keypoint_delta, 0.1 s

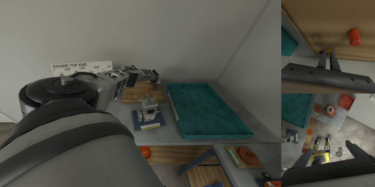R 370 14 -65, 0 100 0, 60 0 -80, 110. L 125 521 701, 15 81 56, -97 0 26, 12. Base. Head 53 42. Camera 554, 0 67 74, 100 0 0

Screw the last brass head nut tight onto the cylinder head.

R500500500 L500488500503502496493501500 B500500500
